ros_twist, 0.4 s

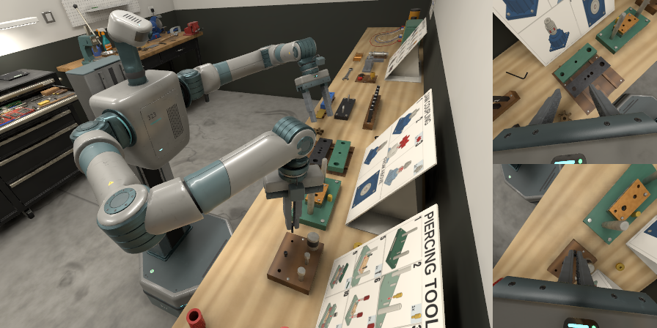R 670 -191 85, 0 0 -100, 85 53 0, 8. L 618 328 129, 37 -27 -89, -57 -82 1, 71. Base. Camera 815 -636 629, -41 70 -59, 89 44 -10

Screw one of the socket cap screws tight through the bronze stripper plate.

right_twist: {linear: {x: -0.035, y: 0.101, z: 0.014}, angular: {x: 0.00, y: 0.00, z: 0.70}}
right_gripper: {position: 0.000}
left_twist: {linear: {x: 0.000, y: 0.000, z: 0.000}, angular: {x: 0.00, y: 0.00, z: 0.00}}
left_gripper: {position: 0.071}
cmd_vel: {linear: {x: 0.000, y: 0.000}, angular: {z: 0.000}}
